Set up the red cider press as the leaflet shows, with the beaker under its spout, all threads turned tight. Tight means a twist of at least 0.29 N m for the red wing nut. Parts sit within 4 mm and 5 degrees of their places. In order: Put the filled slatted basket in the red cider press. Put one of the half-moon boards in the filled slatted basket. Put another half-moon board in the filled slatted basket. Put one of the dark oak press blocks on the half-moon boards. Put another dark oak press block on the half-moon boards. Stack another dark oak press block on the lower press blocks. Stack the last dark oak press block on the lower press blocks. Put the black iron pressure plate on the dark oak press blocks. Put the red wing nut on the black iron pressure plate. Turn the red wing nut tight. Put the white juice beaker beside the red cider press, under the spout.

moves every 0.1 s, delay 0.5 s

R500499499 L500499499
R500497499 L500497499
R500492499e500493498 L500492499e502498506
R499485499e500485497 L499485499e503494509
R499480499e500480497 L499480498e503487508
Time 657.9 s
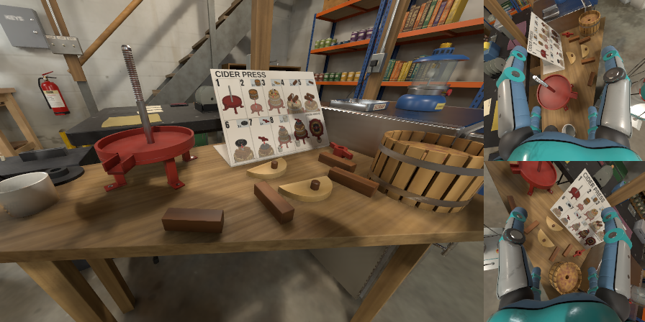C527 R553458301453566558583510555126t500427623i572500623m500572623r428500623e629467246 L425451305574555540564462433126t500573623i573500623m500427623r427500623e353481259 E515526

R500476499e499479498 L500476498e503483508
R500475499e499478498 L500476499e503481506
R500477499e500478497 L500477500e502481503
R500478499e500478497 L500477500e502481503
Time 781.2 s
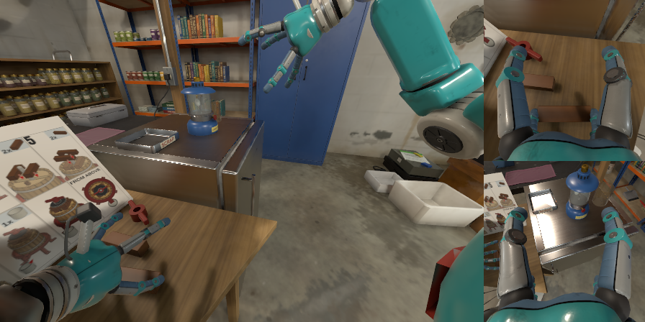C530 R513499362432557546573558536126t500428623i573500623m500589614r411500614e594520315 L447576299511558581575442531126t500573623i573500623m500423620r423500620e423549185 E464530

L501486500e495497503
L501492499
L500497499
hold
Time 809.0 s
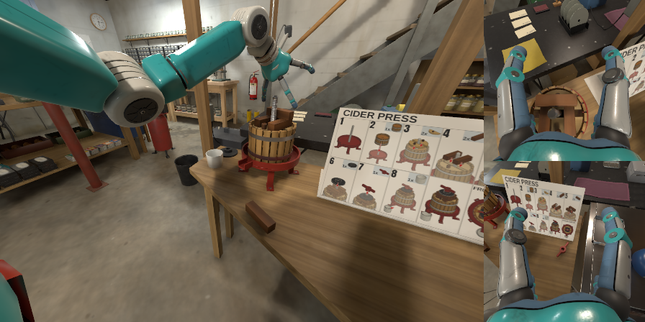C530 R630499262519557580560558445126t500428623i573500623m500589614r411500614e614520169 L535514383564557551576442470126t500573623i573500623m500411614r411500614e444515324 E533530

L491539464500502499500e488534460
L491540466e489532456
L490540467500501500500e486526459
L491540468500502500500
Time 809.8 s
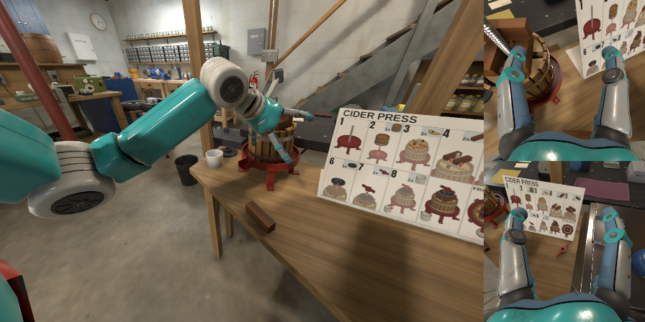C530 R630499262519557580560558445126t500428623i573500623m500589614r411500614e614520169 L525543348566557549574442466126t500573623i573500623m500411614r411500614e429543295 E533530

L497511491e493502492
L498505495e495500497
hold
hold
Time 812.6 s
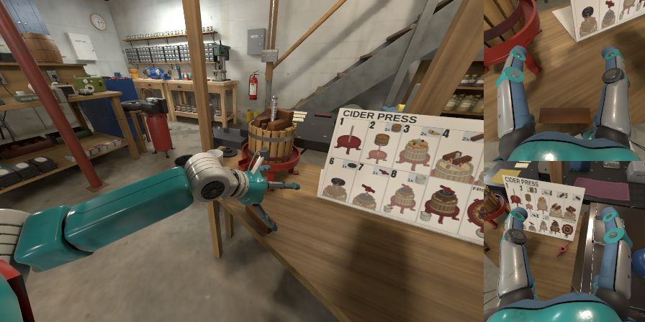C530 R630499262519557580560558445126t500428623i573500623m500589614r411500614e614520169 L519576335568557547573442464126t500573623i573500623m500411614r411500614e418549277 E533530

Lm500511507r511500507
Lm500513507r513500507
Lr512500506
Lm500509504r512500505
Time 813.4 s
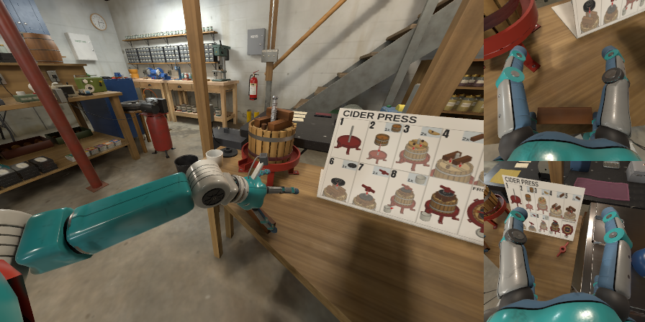C530 R630499262519557580560558445126t500428623i573500623m500589614r411500614e614520169 L519577335568557547573442464126t500573623i573500623m500420619r420500619e418549276 E533530

hold
hold
L499490499
L500480499
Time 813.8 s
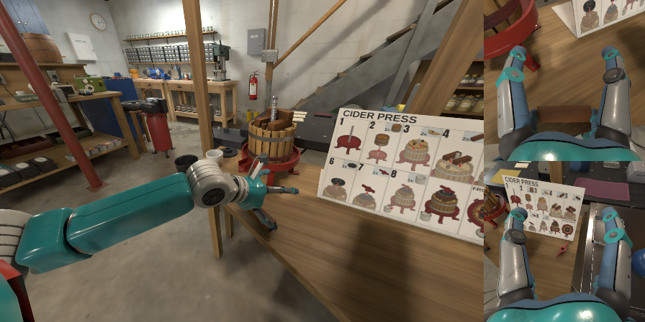C530 R630499262519557580560558445126t500428623i573500623m500589614r411500614e614520169 L519577335568557547573442464126t500573623i573500623m500421619r422500620e418549276 E533530

L500476500
L500475500
L499480500
L500486499e499498507
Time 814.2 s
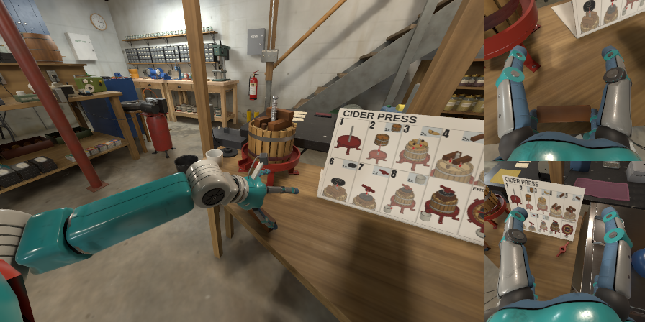C530 R630499262519557580560558445126t500428623i573500623m500589614r411500614e614520169 L519577335568557547573442464126t500573623i573500623m500420619r423500620e418549276 E533530

L500492499e499498506
Le500500502
hold
hold
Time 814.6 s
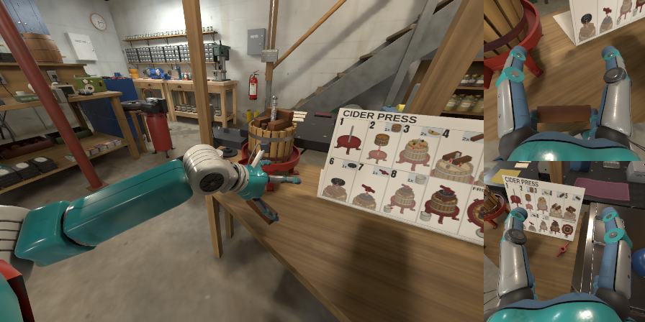C530 R630499262519557580560558445126t500428623i573500623m500589614r411500614e614520169 L519567335568557547573442464126t500573623i573500623m500420619r423500620e419549278 E533530

L501490505
L501480512
L502469519500499501500
L503461524e512489529
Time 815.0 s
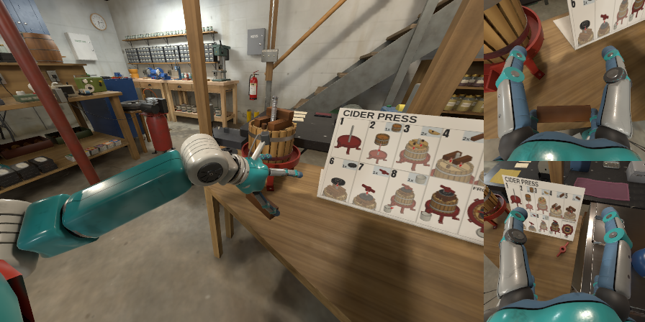C530 R630499262519557580560558445126t500428623i573500623m500589614r411500614e614520169 L519565335568557547573442464126t500573623i573500623m500420619r423500620e418548280 E533530

L504456526500498500500e513486533
L503453528e514484534
L503452529500498500500e516481534
L504453530e517479534
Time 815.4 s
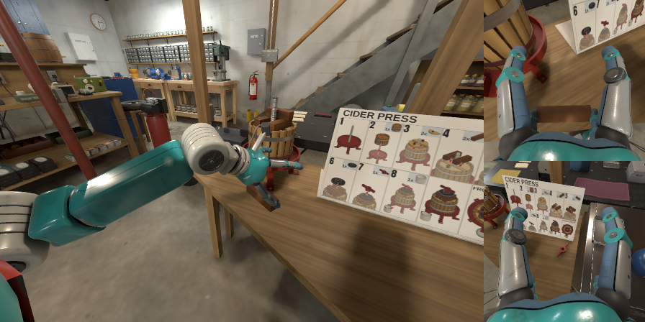C530 R630499262519557580560558445126t500428623i573500623m500589614r411500614e614520169 L519557340567557547574442465126t500573623i573500623m500420619r423500620e421547285 E533530

L504456532500498500500e517477532
L504460536500498500500e517475531
L505464541500498500500e517473529
L505469544500497500500e517472526
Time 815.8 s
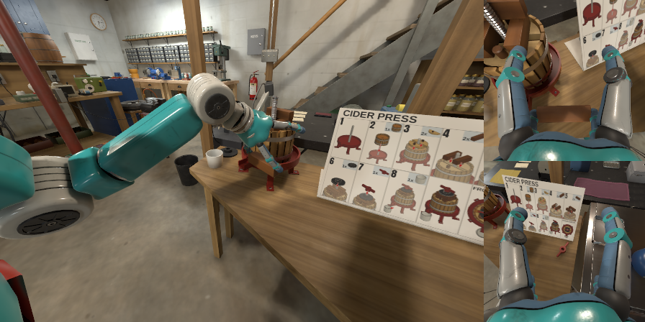C530 R630499262519557580560558445126t500428623i573500623m500589614r411500614e614520169 L521535354566557549575442467126t500573623i573500623m500420619r423500620e427540300 E533530

L505475545
L505480543501498500500
L504491534501498500500
L502501523500498500500
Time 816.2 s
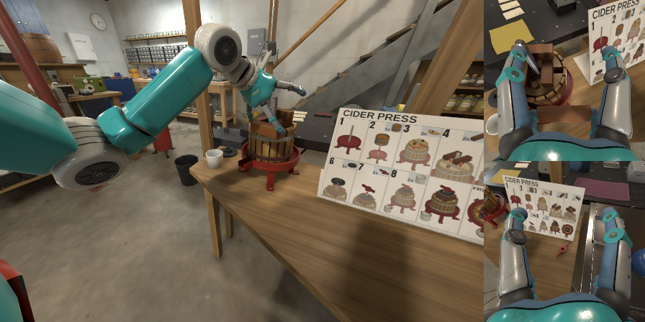C530 R630499262519557580560558445126t500428623i573500623m500589614r411500614e614520169 L524518371565557550575442469126t500573623i573500623m500420619r423500620e435529314 E533530

L501508511
L500509502
L499506499
hold
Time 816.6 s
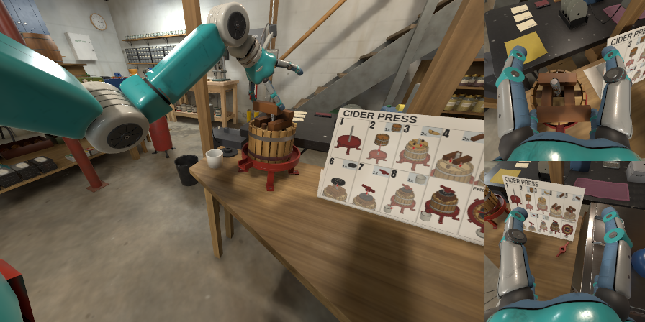C530 R630499262519557580560558445126t500428623i573500623m500589614r411500614e614520169 L526513388563557552577442471126t500573623i573500623m500420619r423500620e442518322 E533530

hold
hold
hold
hold
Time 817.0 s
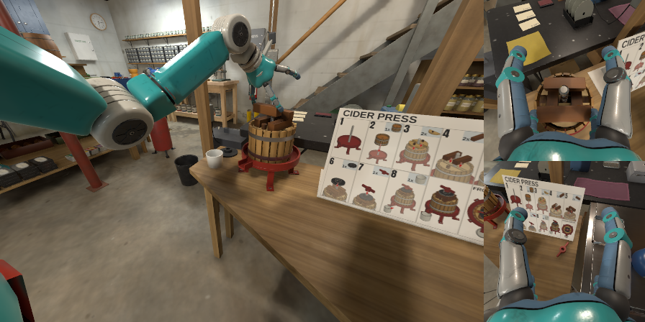C530 R630499262519557580560558445126t500428623i573500623m500589614r411500614e614520169 L526516390563557553577442472126t500573623i573500623m500420619r423500620e442519321 E533530

hold
L503502501500501500500
L506506504500503500500
L505508503
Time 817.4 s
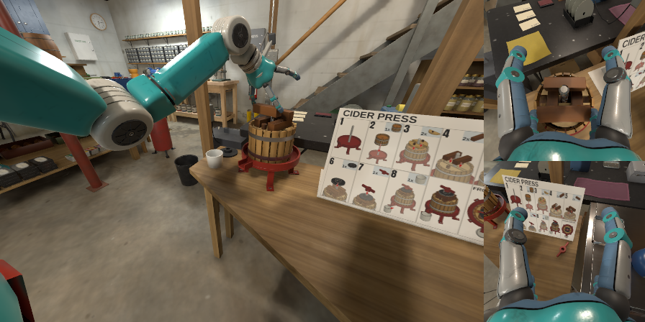C530 R630499262519557580560558445126t500428623i573500623m500589614r411500614e614520169 L526517390563557553577442472126t500573623i573500623m500420619r423500620e442519321 E533530

L502507501
L500506499
L500505499
hold
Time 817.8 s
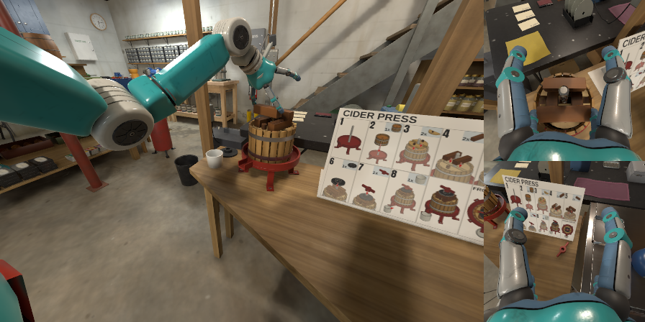C530 R630499262519557580560558445126t500428623i573500623m500589614r411500614e614520169 L528519391564557551576442470126t500573623i573500623m500420619r423500620e443518321 E533530

hold
hold
L499501499
L499502500
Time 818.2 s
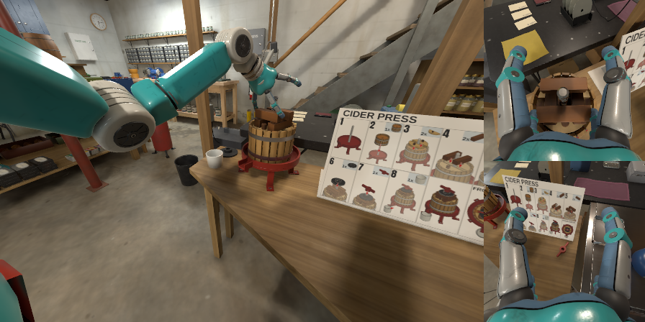C530 R630499262519557580560558445126t500428623i573500623m500589614r411500614e614520169 L528522391564557551576442470126t500573623i573500623m500420619r423500620e444520321 E533530

hold
hold
hold
Lm500489493r488500493
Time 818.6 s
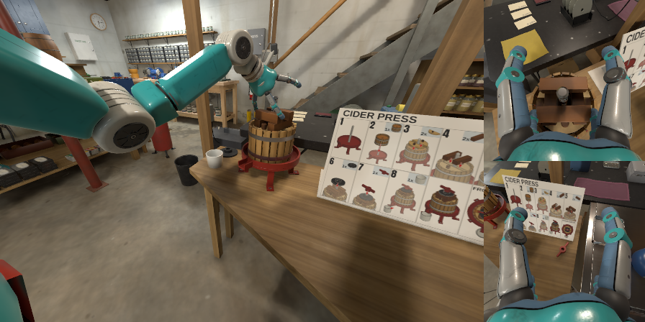C530 R630499262519557580560558445126t500428623i573500623m500589614r411500614e614520169 L528522391564557551576442470126t500573623i573500623m500420619r423500620e444520321 E533530

Lm500487492r487500492
Lm500487491r487500492
L499500499m500490492r488500491
Lm500499499r494500496
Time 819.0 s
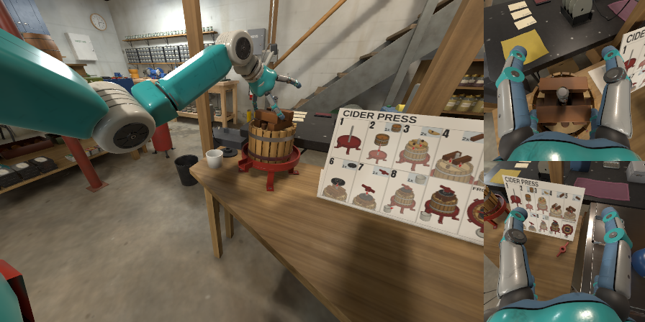C530 R630499262519557580560558445126t500428623i573500623m500589614r411500614e614520169 L528522391564557551576442470126t500573623i573500623m500420619r423500620e444520321 E533530

Lm500503502r500500501
Lm500505504r504500503
Lr505500504
hold
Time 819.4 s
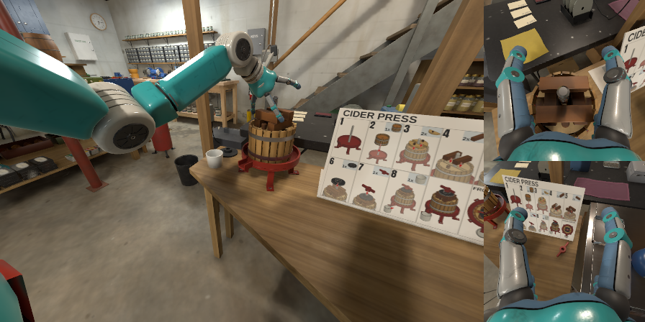C530 R630499262519557580560558445126t500428623i573500623m500589614r411500614e614520169 L528523391564558551576442470126t500573623i573500623m500407611r409500612e444520320 E533530

hold
hold
L500490499
L499482499e499492506
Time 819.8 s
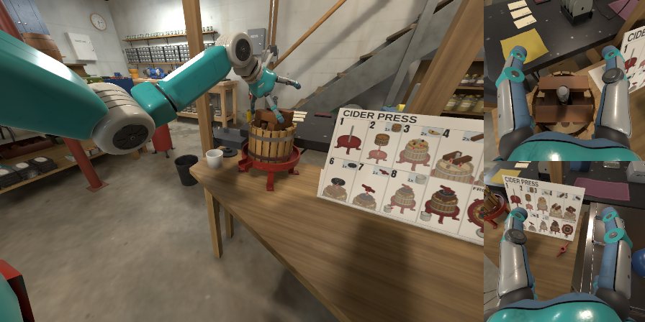C530 R630499262519557580560558445126t500428623i573500623m500589614r411500614e614520169 L528523391564557551576442470126t500573623i573500623m500410613r410500613e443520320 E533530

L499478500e499489508
L499478500
L500481499
L500486499
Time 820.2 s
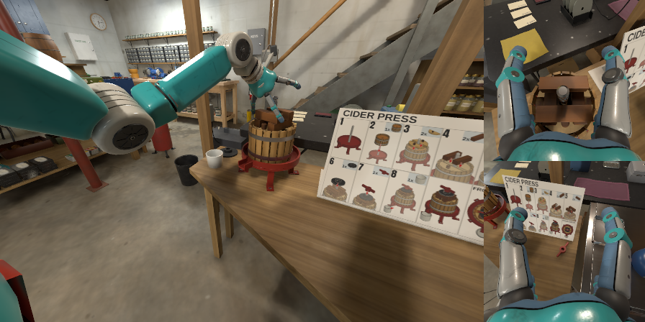C530 R630499262519557580560558445126t500428623i573500623m500589614r411500614e614520169 L528522391564557551576442470126t500573623i573500623m500411614r411500614e444520321 E533530

hold
L499497500
hold
hold
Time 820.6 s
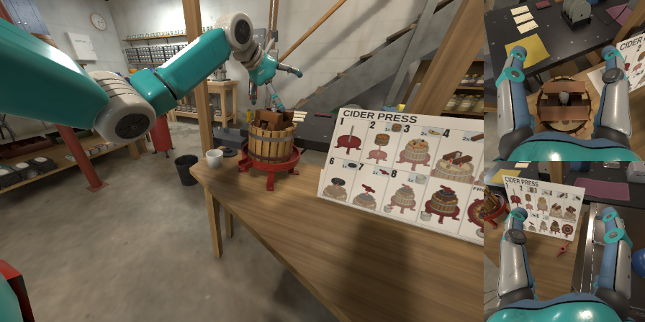C530 R630499262519557580560558445126t500428623i573500623m500589614r411500614e614520169 L528513391564557551576442470126t500573623i573500623m500411614r411500614e444515323 E533530

hold
B502500506
B505500517
B508500530
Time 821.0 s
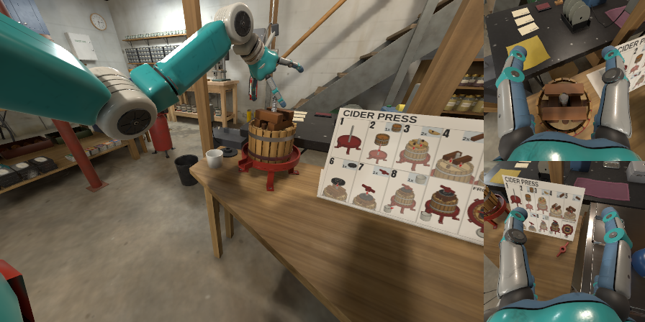C530 R630499262519557580560558445126t500428623i573500623m500589614r411500614e614520169 L528511391564557551576442470126t500573623i573500623m500411614r411500614e444515324 E533530

R499499501 L498499500 B512501541
R499499502 B515503549
B517504556
R500499501 L499500500 B519505561
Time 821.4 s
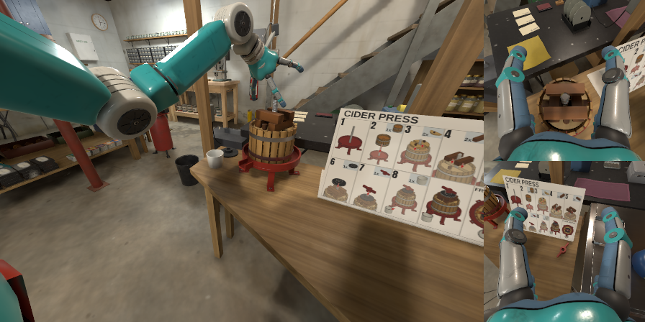C530 R630499262519557580560558445126t500428623i573500623m500589614r411500614e614520169 L528511391564557551576442470126t500573623i573500623m500411614r411500614e444515324 E533530

B522508560
B523510557
B523512556
B522514553
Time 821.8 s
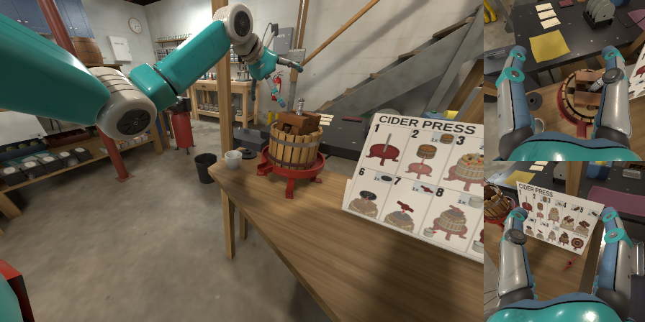C530 R630499262519557580560558445126t500428623i573500623m500589614r411500614e612520165 L528511391564557551576442470126t500573623i573500623m500411614r411500614e447515325 E533530

B521517548
R499499500 B521519544
B520521539
B519522531
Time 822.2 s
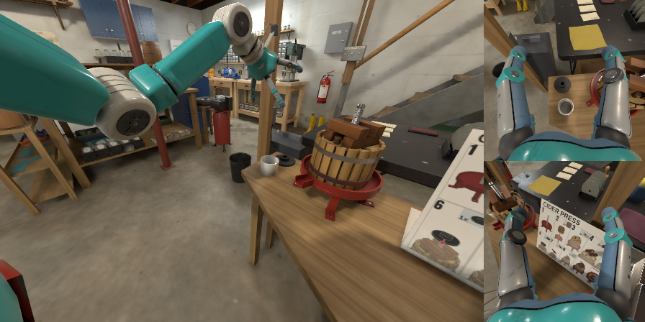C530 R630499262519557580560558445126t500428623i573500623m500589614r411500614e614520169 L528512391564557551576442470126t500573623i573500623m500411614r411500614e444515324 E533530

B517524521
R500499499 L501498500 B514525511
B510526499
R499498497 L500497498 B506528487
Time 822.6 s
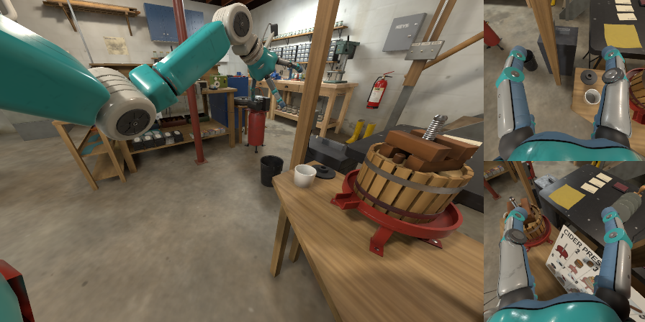C530 R629499262519557580560558445126t500428623i573500623m500589614r411500614e614520169 L528512391564557551576442470126t500573623i573500623m500411614r411500614e444515324 E533530

B504528481
B505527479
L499500500 B508526470
L501500501 B511526452
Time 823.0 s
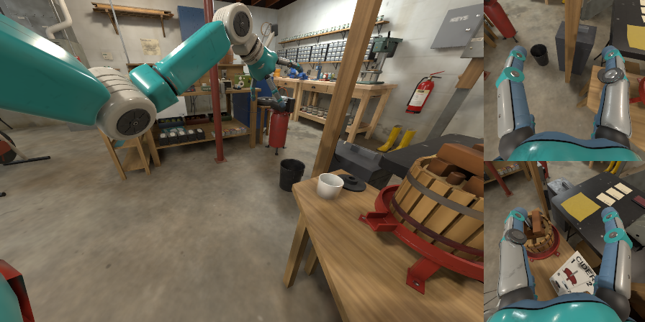C530 R629500262518558580560558444126t500428623i573500623m500589614r411500614e614520169 L528512391564558551576442470126t500573623i573500623m500411614r411500614e443515323 E533530

R501499498 L502499499500501500500 B513525432
B514523418
R501499498 L502499499 B516521410
B517519404
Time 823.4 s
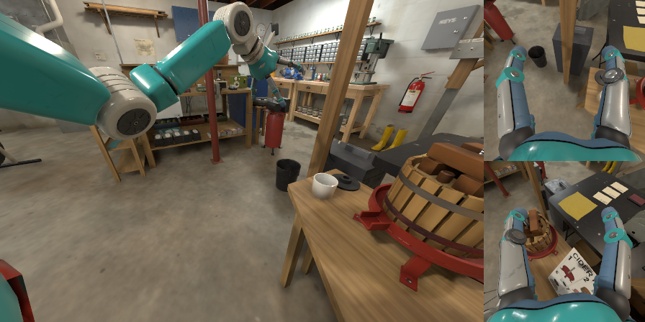C530 R629499262519557580560558445126t500428623i573500623m500589614r411500614e614520169 L528512391564557551576442470126t500573623i573500623m500411614r411500614e444515324 E533530

B518517397
B519514397
R500499499 L500498500 B520511401
B521508403
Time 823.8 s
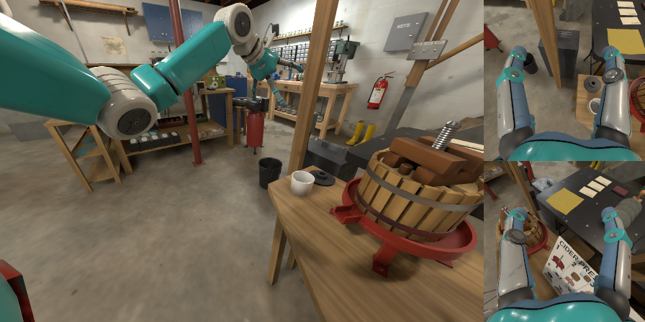C530 R630499261519557580560558445126t500428623i573500623m500589614r411500614e614520169 L529512391564557551576442469126t500573623i573500623m500411614r411500614e445515324 E533530

B520506408
B518504416
B516501430
R500498501 L499499500 B514499444
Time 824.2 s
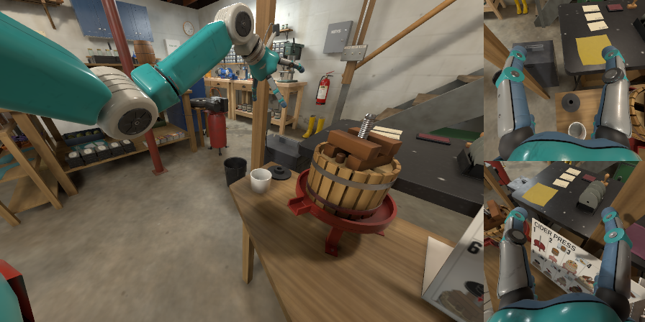C530 R630499261519557580560558445126t500428623i573500623m500589614r411500614e614520169 L529512391564557551576442469126t500573623i573500623m500411614r411500614e445515324 E533530

B511497457
R499499501 L498499500 B508496470
B505494485
R498498500 L497498499
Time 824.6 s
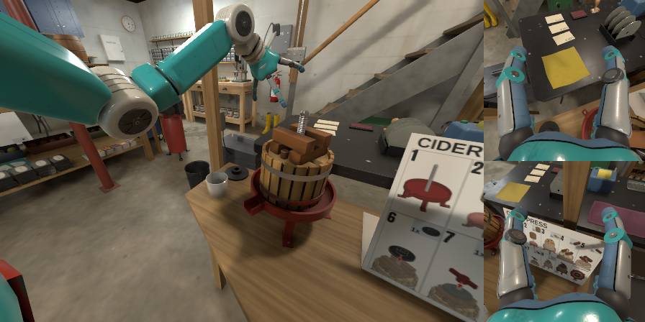C530 R630499261519557580560558445126t500428623i573500623m500589614r411500614e614520169 L529511391564557551576442469126t500573623i573500623m500411614r411500614e445514324 E533530

hold
R499498499
hold
hold
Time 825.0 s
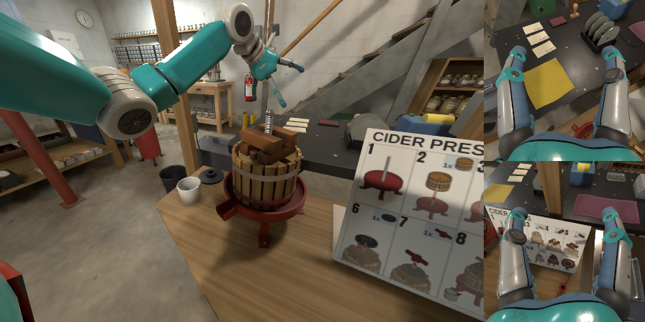C530 R630500261518557580560558445126t500428623i573500623m500589614r411500614e614520168 L529512391564558551576442469126t500573623i573500623m500411614r411500614e444514324 E533530

hold
hold
hold
hold
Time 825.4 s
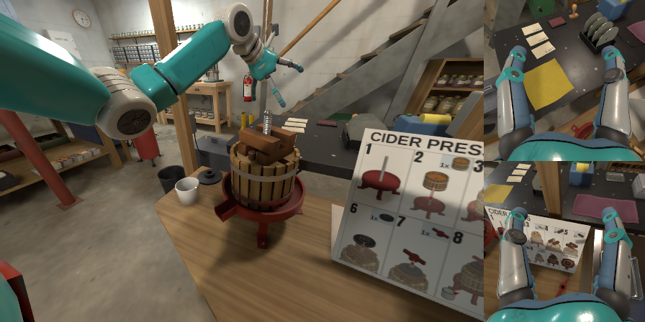C530 R630499262519557580560558445126t500428623i573500623m500589614r411500614e614520169 L528512391564557551576442469126t500573623i573500623m500411614r411500614e444515324 E533530

L492506498498501503500t500492500i492500500m500524509r524500509 B500500500
L483514497496502506500t500488500i487500500m500528509r528500509
L474523495494502509500i488500500m500525507r525500507
L469530495492503512500t500493500i489500500m500517502r517500502
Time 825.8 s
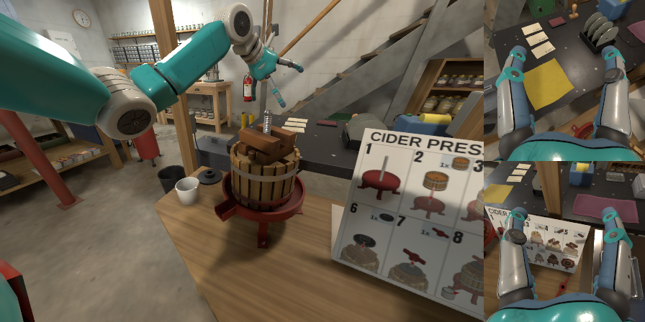C530 R630499262519557580560558445126t500428623i573500623m500589614r411500614e614520169 L528512391564557551576442469126t500573623i573500623m500411614r411500614e444515324 E533530

L465535495491504515500i488500500m500514501r513500501
L463536494491504515500t500497500i488500500m500513500r512500500
L462536493491503515500t500497500i489500500m500513500r512500500
L463536494490503515500t500496500i488500500m500512500r511500500
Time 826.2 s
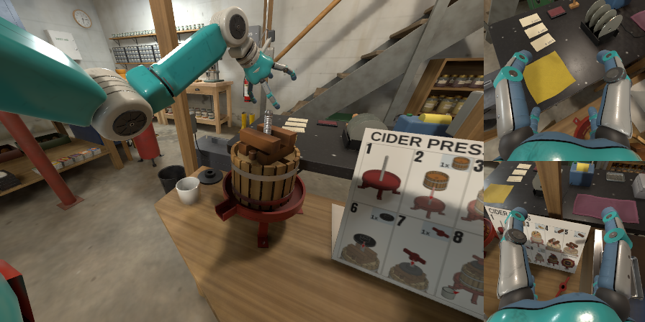C530 R630499262519557580560558445126t500428623i573500623m500589614r411500614e614520169 L522518390560565546580447471114t500562623i561500623m500435622r435500623e440516324 E533530

R500499499 L463537494490504515500t500493500i488500500m500512500r512500500
L463537494491504515500t500490500i494500500m500506500r511500500
L462537494491504515500t500489500i495500500m500505500r505500500e488498500
L463536494490504515500t500489500i496500500m500504500r504500500
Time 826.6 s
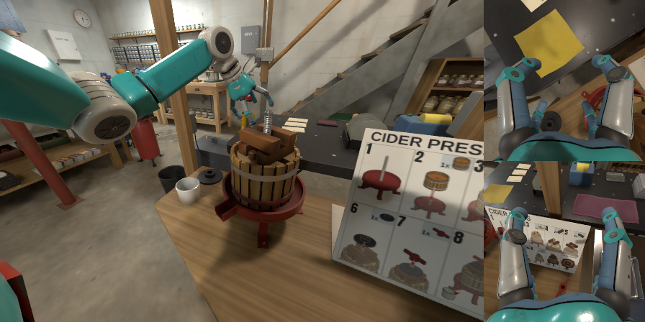C530 R630499262519557580560558445126t500428623i573500623m500589614r411500614e614520169 L503537387543585531589464472091t500557623i547500623m500453623r452500623e432517323 E533530

L464535495491503515500t500490500
L467533495492503514500t500498500i494500499m500506500r507500499
L471528496493503511500t500490498i483500495m500518496r518500495
L477521496494502509500t500497499i497500499m500503499r503500499
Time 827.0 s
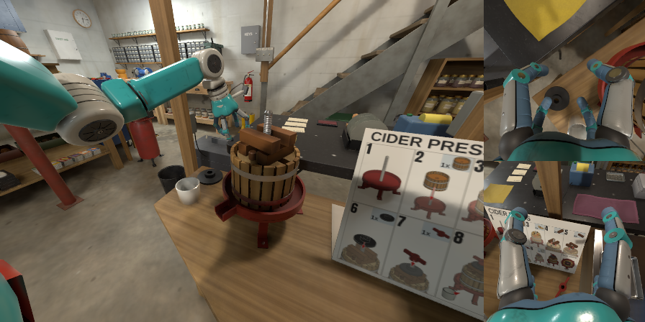C530 R630499262519557580560558445126t500428623i573500623m500589614r411500614e614520169 L489553385527595518593479471073t500547623i539500623m500461623r462500623e427517323 E533530

L484515497496501507500t500489498i491500498m500509497r509500498
L490509498498501504500t500501501i509500502m500491502r491500502
L495503499499501502500r492500502
Lt500504501
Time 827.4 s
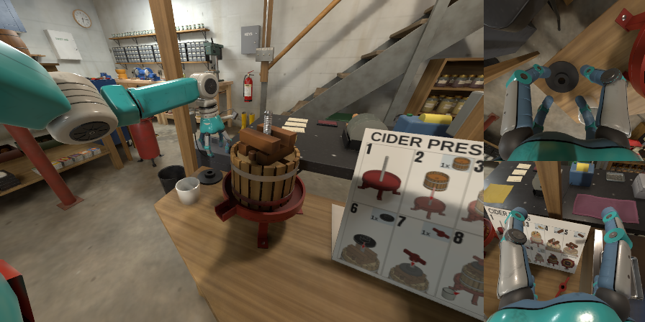C530 R630499262519557580560558445126t500428623i573500623m500589614r411500614e614520169 L474568382507600505594495467057t500539623i531500622m500468623r469500622e425517323 E533530

hold
hold
hold
hold
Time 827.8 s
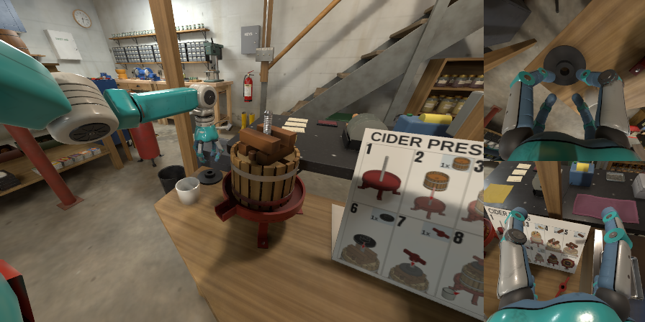C530 R630499262519557580560558445126t500428623i573500623m500589614r411500614e614520169 L469574381500600500594500466053t500534623i532500622m500468623r469500622e426517323 E533530

hold
L500507499
L500515499
L500522499500499499500
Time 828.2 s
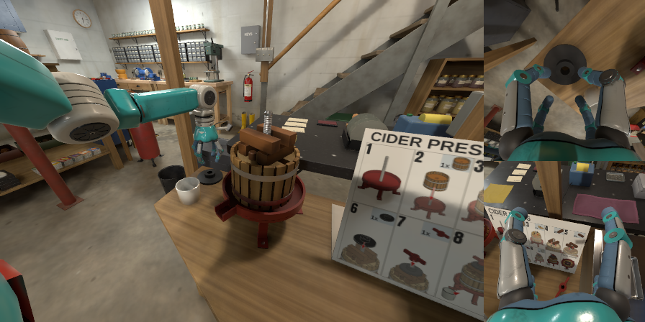C530 R630499262519557580560558445126t500428623i573500623m500589614r411500614e614520169 L469573381500600500594500466058t500536623i535500623m500465623r465500623e426516323 E533530

L500525499
L499524499
L500519499
L500513500
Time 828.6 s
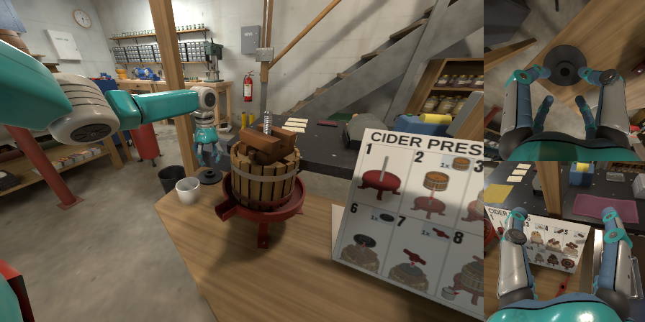C530 R630499262519557580560558445126t500428623i573500623m500589614r411500614e614520169 L469577381500600500594500466058t500536623i535500623m500465623r465500623e427517322 E533530

L499508500
L499503499
hold
hold
